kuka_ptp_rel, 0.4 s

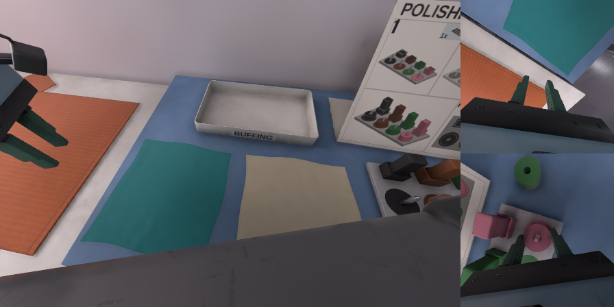R joints 121 134 -86 135 71 -87 79, 190 -611 33, 8 -36 -93, -98 -22 0, 51. L joints 133 60 -75 124 108 -106 -20, 402 266 139, 0 0 -100, -100 -5 0, 34. Torso joints 329. Base. Camera 209 -10 366, 54 -7 -84, -14 -99 0

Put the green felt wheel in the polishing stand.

R: PTP_REL {A1 -0.06, A2 0.19, A3 0.33, A4 0.09, A5 0.23, A6 0.09, A7 -0.60}
R: GRIP(61.8)
